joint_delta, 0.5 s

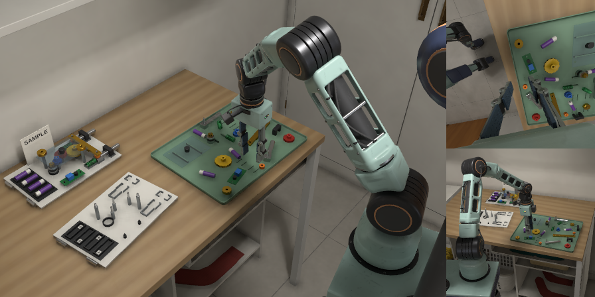R joints -4 34 -37 106 22 46 -124, 456 -223 113, -2 -7 -100, 99 -17 0, 42. Torso joints 364. Base. Camera -9 810 1068, 37 -67 -64, -88 -48 0

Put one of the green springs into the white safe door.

R521543545463505479436500
